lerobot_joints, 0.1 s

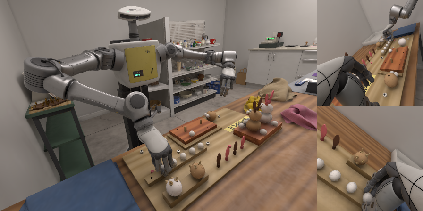R joints 72 65 -94 109 38 -50 85, 690 -258 46, 0 0 -100, 100 1 0, 18, tips 15 32 135, 26 66 136, 6 67 136, -11 44 72. L joints 19 75 -19 130 84 -49 7, 531 275 138, 1 -26 -97, -71 67 -19, 44, tips 14 -21 134, 26 -81 135, 7 -81 135, -11 -43 72. Torso joints 677. Base. Camera 1024 -452 441, -79 47 -39, 55 83 -9
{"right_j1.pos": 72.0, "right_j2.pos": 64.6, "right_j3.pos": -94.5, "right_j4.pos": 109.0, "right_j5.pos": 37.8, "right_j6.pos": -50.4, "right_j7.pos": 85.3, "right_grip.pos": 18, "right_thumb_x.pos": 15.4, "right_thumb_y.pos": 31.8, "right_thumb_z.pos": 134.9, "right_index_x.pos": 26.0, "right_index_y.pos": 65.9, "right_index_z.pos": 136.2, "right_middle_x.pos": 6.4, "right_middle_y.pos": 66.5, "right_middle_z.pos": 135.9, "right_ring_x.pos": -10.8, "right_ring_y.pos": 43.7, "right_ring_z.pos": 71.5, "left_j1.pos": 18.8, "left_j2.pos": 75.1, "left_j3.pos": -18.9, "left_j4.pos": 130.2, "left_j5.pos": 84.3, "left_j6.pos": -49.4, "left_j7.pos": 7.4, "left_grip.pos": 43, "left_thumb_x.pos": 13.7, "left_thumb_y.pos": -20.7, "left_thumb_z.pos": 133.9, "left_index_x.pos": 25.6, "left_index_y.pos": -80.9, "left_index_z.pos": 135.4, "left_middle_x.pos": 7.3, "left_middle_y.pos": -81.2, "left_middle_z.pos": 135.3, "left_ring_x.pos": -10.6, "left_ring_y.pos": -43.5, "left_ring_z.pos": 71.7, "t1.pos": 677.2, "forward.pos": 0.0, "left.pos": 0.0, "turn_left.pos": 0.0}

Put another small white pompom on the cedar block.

{"right_j1.pos": 72.0, "right_j2.pos": 64.6, "right_j3.pos": -94.5, "right_j4.pos": 109.0, "right_j5.pos": 37.8, "right_j6.pos": -50.4, "right_j7.pos": 85.3, "right_grip.pos": 3, "right_thumb_x.pos": 15.9, "right_thumb_y.pos": 35.7, "right_thumb_z.pos": 132.9, "right_index_x.pos": 25.5, "right_index_y.pos": 63.0, "right_index_z.pos": 134.7, "right_middle_x.pos": 6.4, "right_middle_y.pos": 64.6, "right_middle_z.pos": 134.4, "right_ring_x.pos": -10.8, "right_ring_y.pos": 43.7, "right_ring_z.pos": 71.6, "left_j1.pos": 18.8, "left_j2.pos": 75.1, "left_j3.pos": -18.9, "left_j4.pos": 130.2, "left_j5.pos": 84.3, "left_j6.pos": -49.4, "left_j7.pos": 7.4, "left_grip.pos": 43, "left_thumb_x.pos": 13.9, "left_thumb_y.pos": -20.8, "left_thumb_z.pos": 133.9, "left_index_x.pos": 25.6, "left_index_y.pos": -80.8, "left_index_z.pos": 135.4, "left_middle_x.pos": 7.4, "left_middle_y.pos": -81.4, "left_middle_z.pos": 135.3, "left_ring_x.pos": -10.6, "left_ring_y.pos": -44.1, "left_ring_z.pos": 71.2, "t1.pos": 677.3, "forward.pos": -0.1, "left.pos": 0.0, "turn_left.pos": 0.0}
